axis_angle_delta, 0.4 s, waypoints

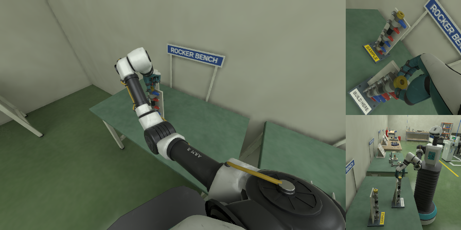R 652 -186 332, 0 0 -100, 79 -61 0, 23, tips 16 27 124, 25 66 126, 6 65 125, -10 42 56, -22 42 51. Base. Head -26 44. Camera 88 -39 702, 62 -32 -72, -44 -90 2

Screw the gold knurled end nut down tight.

position: -0.1 0.2 0.1; rotation: 0.02 -0.03 -1.00 41.4; gripper: 0.9; thumb: 0.2 1.9 -0.6; index: -0.3 -1.4 -0.5; middle: 0.0 -1.0 -0.4; ring: 0.0 0.0 0.0; little: 0.1 -0.1 0.1
base: 0.0 0.0 0.0
head: 0.1 0.0
